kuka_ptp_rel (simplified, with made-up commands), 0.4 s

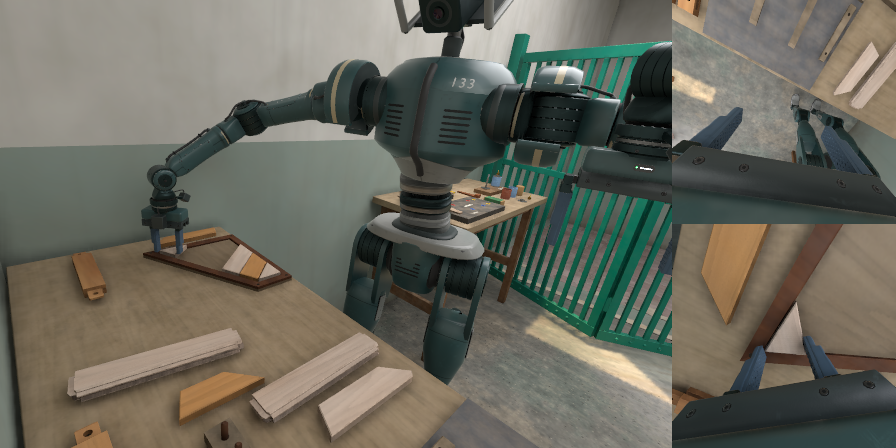R joints 16 77 -47 65 91 -57 131, 316 -626 33, -1 0 -100, -51 86 0, 53. L joints 91 85 -78 133 -80 100 -131, 304 328 335, 0 0 -100, 0 -100 0, 110. Torso joints 508. Base. Camera 840 240 487, -81 -48 -35, -54 84 9

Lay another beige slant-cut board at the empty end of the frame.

R: PTP_REL {A1 0.42, A2 -0.52, A3 0.16, A4 -0.98, A5 -0.09, A6 -0.49, A7 -0.68}
R: GRIP(68.5)
